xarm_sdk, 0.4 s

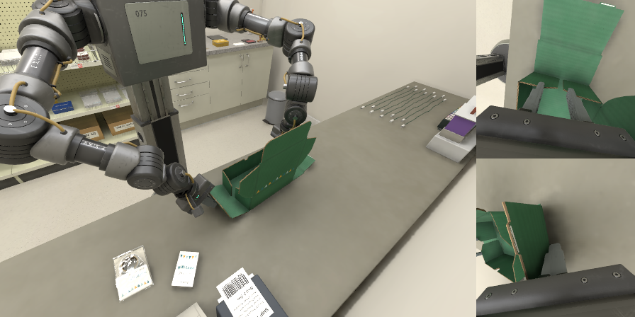R 529 -137 36, 15 53 -84, 0 -85 -53, 0. L 552 188 83, -10 1 -99, 99 -7 -10, 44. Camera 883 -396 630, -52 54 -66, 69 72 4
right.set_servo_cartesian([528.6, -137.2, 35.8, -147.4, -7.3, -4.6])
right.set_gripper_position(0)
left.set_servo_cartesian([552.4, 188.4, 83.4, -174.0, 0.0, 85.7])
left.set_gripper_position(343)

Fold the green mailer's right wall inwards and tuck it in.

right.set_servo_cartesian([537.7, -110.6, 63.7, -142.7, -17.0, -4.3])
right.set_gripper_position(93)
left.set_servo_cartesian([555.7, 190.7, 62.9, -173.9, 0.1, 85.7])
left.set_gripper_position(359)
